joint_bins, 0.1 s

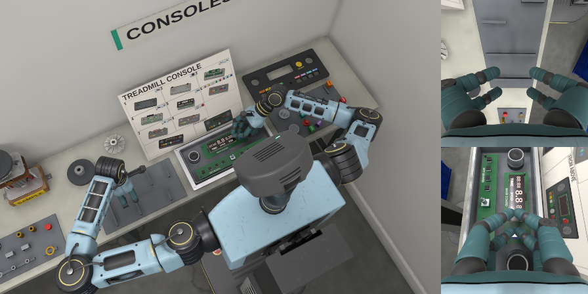R joints 30 54 -51 107 91 -61 32, 415 -109 61, -1 66 -75, 100 1 0, 0, tips 19 -7 131, 19 6 132, -19 7 132, -19 -7 132. L joints 73 87 -83 125 -97 82 -141, 367 343 131, 0 0 -100, -100 -1 0, 39, tips 19 28 112, 19 -27 112, -19 -27 112, -19 27 112. Torso joints 677. Base. Camera -118 229 1435, 34 -17 -92, -45 -89 0

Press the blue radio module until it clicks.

127 127 127 126 128 129 127 0 128 124 130 128 135 132 128 135 132 128 121 132 128 128 128 128 128 128 128 88 128 128 128 128 128 128 128 128 128 128 128 128 128 128 128 128
